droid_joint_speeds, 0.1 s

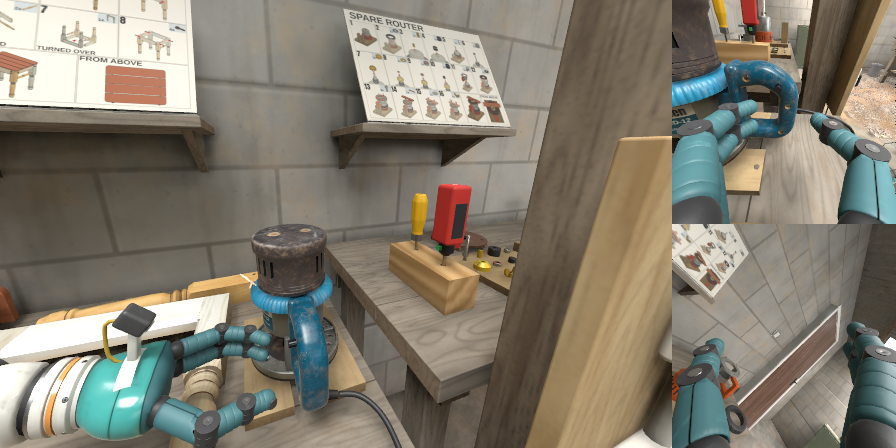R joints 7 32 38 127 23 -18 49, 461 -519 1157, 89 -20 41, -45 -47 76, 126, tips 0 -75 146, 12 74 147, -12 74 147. L joints 14 34 -15 103 107 -47 10, 421 92 804, 34 -92 -19, -94 -34 0, 56, tips 0 37 145, 12 -36 147, -12 -36 146. Torso joints 453. Base. Head 1 16. Camera 199 1 1043, 96 1 -28, 1 -100 0

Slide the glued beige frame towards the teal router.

[0.00, 0.00, 0.00, 0.00, 0.00, 0.00, 0.00, 0.00, 0.000, 0.000, 0.000, 0.000, 0.000, 0.000, 0.000, 0.000, 0.000, -0.21, 0.21, 0.26, 0.20, 0.19, -0.14, 0.01, 0.55, 0.000, 0.000, 0.000, 0.000, 0.000, 0.000, 0.000, 0.000, 0.000, 0.000, 0.000, 0.000, 0.00, 0.00, 0.00]
